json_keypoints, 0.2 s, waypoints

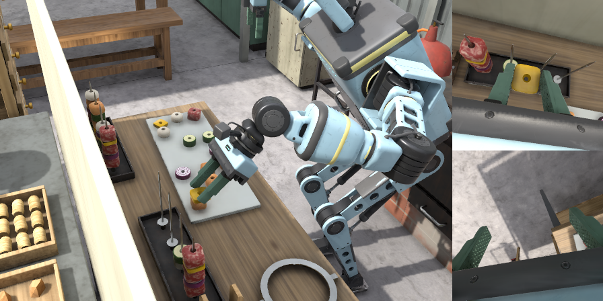R 363 -231 237, 0 0 -100, 0 100 0, 110. L 665 531 207, 70 13 -71, 19 -98 1, 36. Base. Camera 771 1260 848, -17 -79 -59, -98 20 2
{"right": {"points": [363.3, -231.1, 356.8, 363.3, -296.1, 236.8, 363.4, -166.1, 236.8]}, "left": {"points": [581.3, 515.7, 292.3, 670.1, 503.1, 207.7, 659.4, 558.5, 207.1]}, "base": [0.0, 0.0, 0.000]}

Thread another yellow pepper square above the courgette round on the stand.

{"right": {"points": [363.3, -231.2, 356.5, 363.3, -296.2, 236.5, 363.3, -166.2, 236.5]}, "left": {"points": [594.3, 540.6, 297.9, 683.4, 531.9, 213.5, 671.6, 585.3, 213.3]}, "base": [0.2, 0.0, 0.000]}
